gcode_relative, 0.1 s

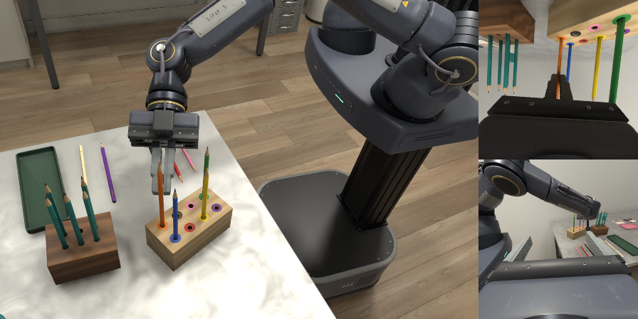R 437 -127 256, 8 99 -7, 100 -8 2, 110. L 653 295 147, 23 87 -44, -97 26 0, 6. Camera 711 698 628, -29 -64 -71, -94 31 11

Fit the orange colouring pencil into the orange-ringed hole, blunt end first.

T2 G91 G1 X0.4 Y0.0 Z-2.3 A0.0 B0.0 C0.0 S0.5
